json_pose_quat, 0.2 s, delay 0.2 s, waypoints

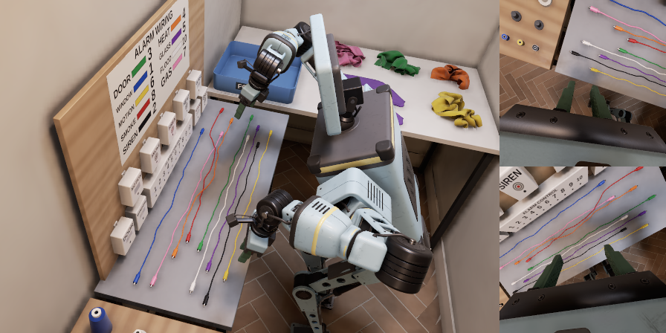R 458 -71 1125, 29 -10 -95, -31 -95 0, 78. L 334 429 1019, 29 4 -96, 11 -99 -1, 30. Base. Camera 249 1095 1975, 10 -72 -69, -97 -22 9
{"right": {"position": [0.458, -0.071, 1.125], "rotation": [0.025, 0.975, -0.156, 0.153], "gripper": 0.078}, "left": {"position": [0.334, 0.429, 1.019], "rotation": [0.014, -0.987, -0.054, -0.148], "gripper": 0.030}, "base": [0.000, 0.000, 0.000]}

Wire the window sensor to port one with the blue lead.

{"right": {"position": [0.482, -0.102, 1.091], "rotation": [0.039, 0.961, -0.198, 0.188], "gripper": 0.072}, "left": {"position": [0.377, 0.432, 0.998], "rotation": [0.026, -0.975, -0.127, -0.182]}}
